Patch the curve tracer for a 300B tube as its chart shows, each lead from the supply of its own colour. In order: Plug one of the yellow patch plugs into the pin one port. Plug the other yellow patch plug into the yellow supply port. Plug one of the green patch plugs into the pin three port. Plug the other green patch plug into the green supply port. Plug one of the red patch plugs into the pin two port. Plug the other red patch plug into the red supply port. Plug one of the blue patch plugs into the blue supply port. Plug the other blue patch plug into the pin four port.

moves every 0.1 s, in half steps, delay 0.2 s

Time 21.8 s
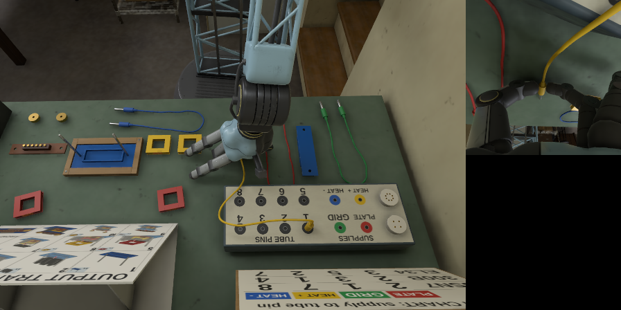C561 R499666341485598515404489474011t500480658i530625657m500514660r470625657e518511406

Rt500515489i500493506m500475481r500493506
Rt500517489i500493506m500473480r500492506
Rt500518489i500492506m500472481r500492506
R500498500i500492506r500492506
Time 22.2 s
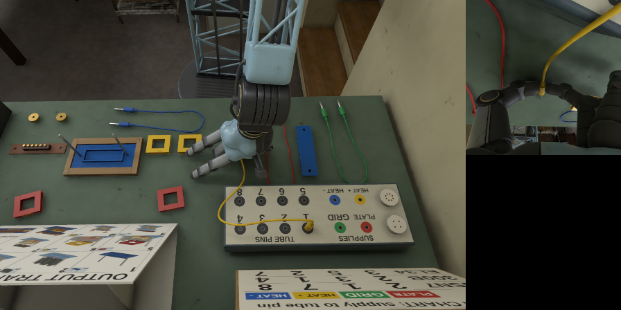C561 R499666341485598515404489474006t500482657i530621660m500512659r470620660e518511406

R500484500i500492506r500492505
R500464500i500492505r500492505
R507436497496500500500i500492505r500492505
R517414494490500498500i500493504r500492505
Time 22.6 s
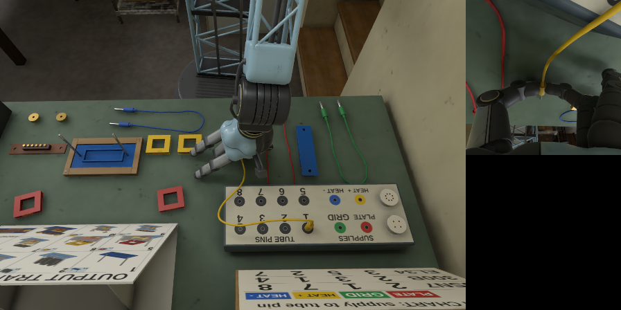C561 R499665341485598515404489474006t500482657i530612667m500511659r470611667e518511407

R543410484476502496500i500493504r500492505
R568420471460504495500i500494503r500492504
R583430464451506495500
R586432463450506493500i500496502
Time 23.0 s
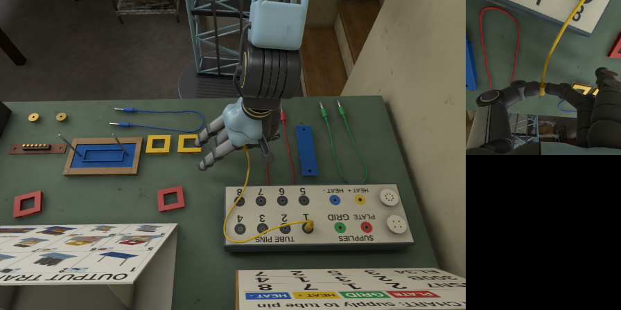C561 R502652340486599509404489475006t500482657i530604672m500511659r470603672e520496413

R585436461449506491500i500496502r500497501
R587440460446506490500
R593452459444506490500
R597464457441506489500
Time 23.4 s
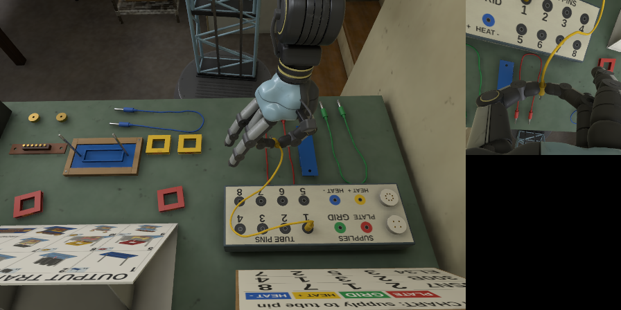C561 R521635330491595471402486484006t500482657i530598675m500511659r470596676e531481425

R598480455440506487500
R600494454438504488500e586558521
R602502453438504486500e592584515
R602510453438502486500e591604509
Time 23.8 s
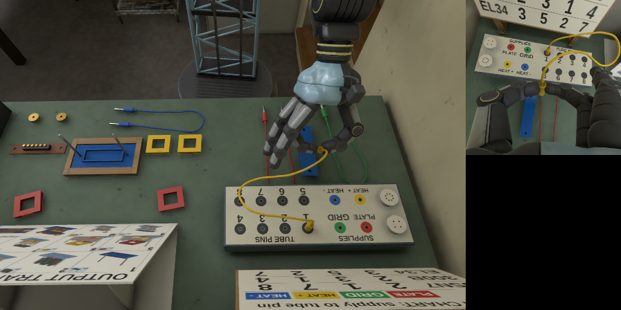C561 R539626321496580440401489492006t500482657i530596676m500511659r470594676e544481434

R584528462447502488500e578616500
R562552472460502491500e558620492
R534558483475500494500e534598488
R513554494e516568488
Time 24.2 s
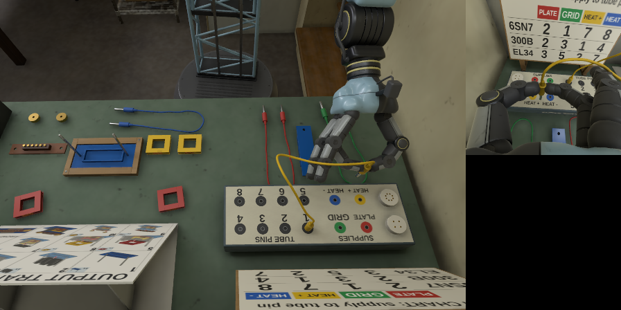C561 R562627310501545411400498498006t500482657i530596676m500511659r470594676e561500436

R500532500e507536492
R496516502
hold
hold
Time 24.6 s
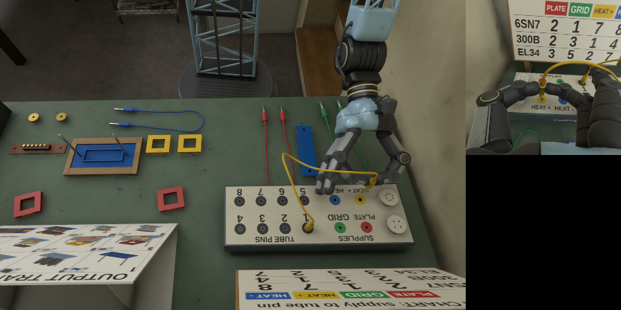C561 R566636308502535407400500498006t500482657i530596676m500511659r470594676e566514434

R500500500
R500500500
R499504489504500503500
R498510479508502507500
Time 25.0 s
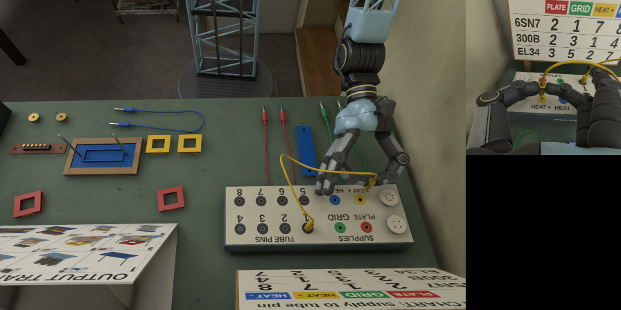C561 R566637308502535406400500498006t500482657i530596676m500511659r470594676e566515434

R499512480507502505500
R501514493
R499514498
R498516501
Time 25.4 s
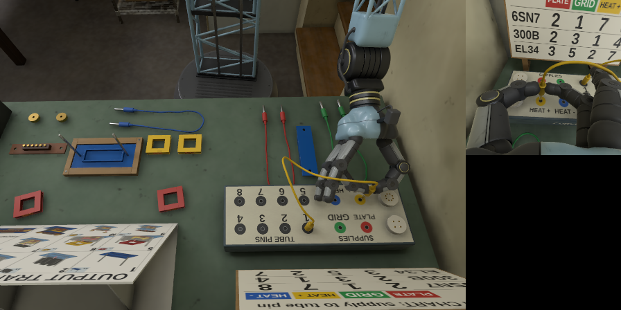C561 R566640304500539408400497499006t500482657i530596676m500511659r470594676e566516433

R499514503501500502500
R498512505500500504500
R498510505
R497512504
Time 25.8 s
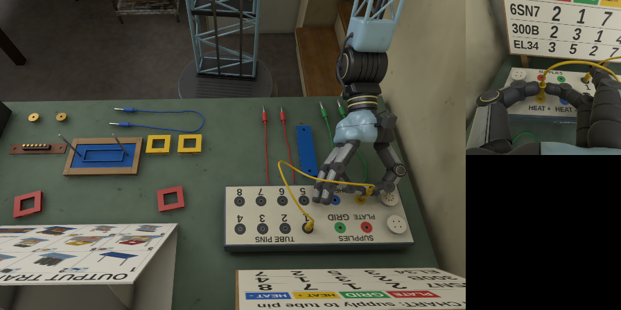C561 R566643304500539408400496499006t500482657i530596676m500511659r470594676e566519432

R496510502
R496512502
R498512501
hold
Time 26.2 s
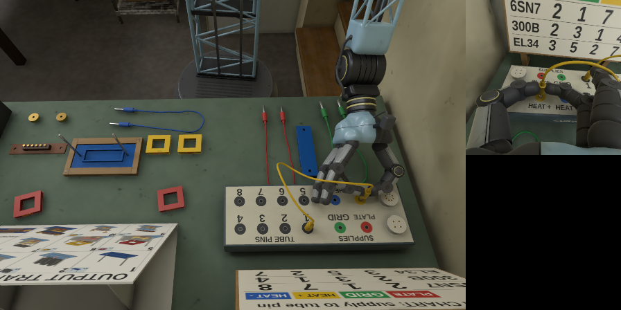C561 R566644305499538408400495499006t500482657i530596676m500511659r470594676e567521432

hold
hold
R497506504518500500500i500500499m500473482r500501500e494478501
R496502502534502501500t500511494i500510494m500483490r500509496
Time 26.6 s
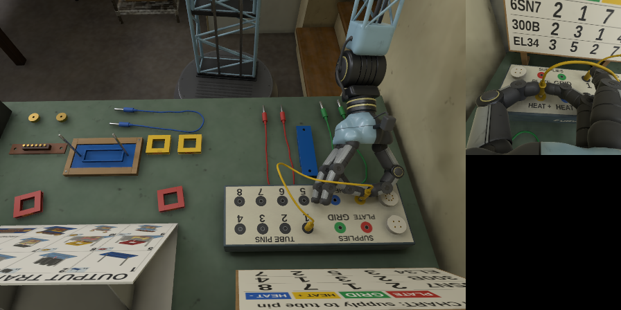C561 R566645305499539408400494499006t500482657i530596676m500511659r470595676e567522432

R496494502541504502500t500502499i500523486m500499498r500516492
R496486500541504502500t500498500i500522487m500507500r500526483
R499480498539504503500t500498499i500516489m500508500r500521485
R500476496539502503500t500497500i500512490m500507501
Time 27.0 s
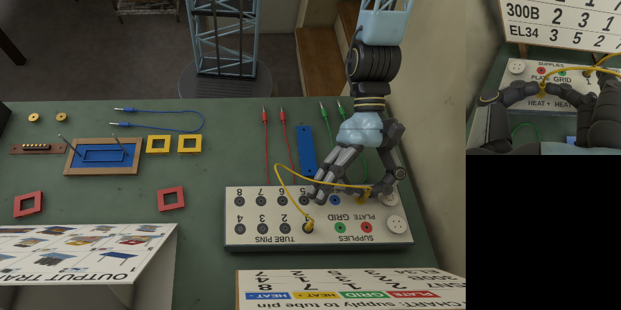C561 R566645305497558418400492499008t500481658i530610668m500513660r470606671e566515433

R503478496539502503500i500510491m500503501r500507494e527512523
R502480495538502504500t500499500i500508493e516518510
R499488498526502503500m500499500
Rt500501500i500499501
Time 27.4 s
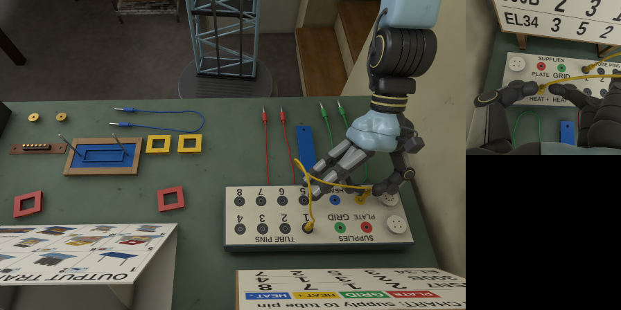C561 R566641305494578437400491499017t500479658i530625656m500519660r470624658e569513437

R498500501i500497503
hold
hold
hold
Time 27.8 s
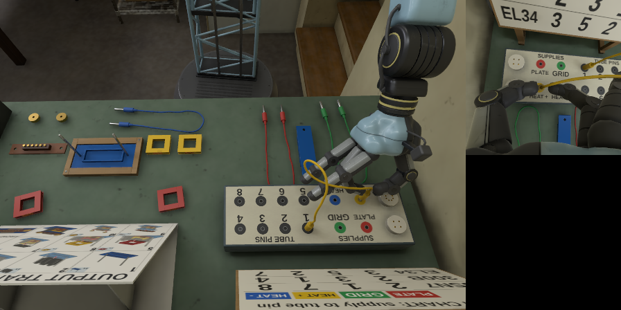C561 R566640305493582444401490498016t500479658i530626655m500519660r470625657e569515437

hold
R500496500m500499500
Rt500504500m500495500
hold
Rt500504500m500495500
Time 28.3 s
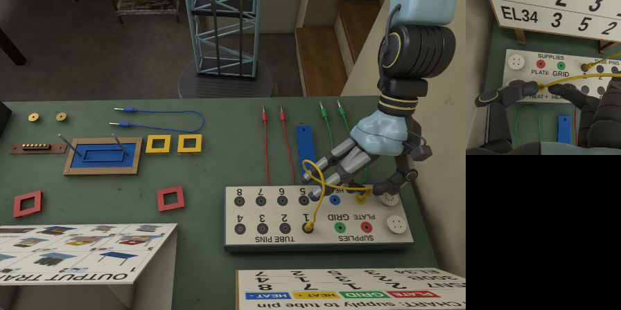C561 R566640305493582444401490498016t500480658i530625657m500518660r470625657e569515437

Rt500504500m500495500
R498500501m500495500
R498508501t500504500m500495500
R500516500t500504500m500495500
